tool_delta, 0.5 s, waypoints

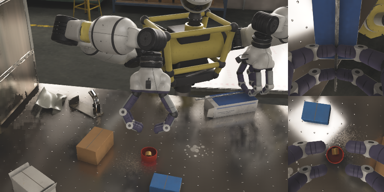R 25 761 1048, -3 90 -43, -100 1 8, 40, tips 29 -33 211, 29 32 210, -29 33 211, -29 -33 211. L 518 804 1434, 0 100 0, -29 0 96, 0, tips 29 12 211, 29 -12 211, -29 -12 211, -29 13 211. Camera 1938, 1 50 87, 100 -1 0

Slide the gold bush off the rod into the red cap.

R516499433499500500499t500500500i500500500m500499500r500501500 L500500516500501500500t500487491i500523484m500520488r500478486
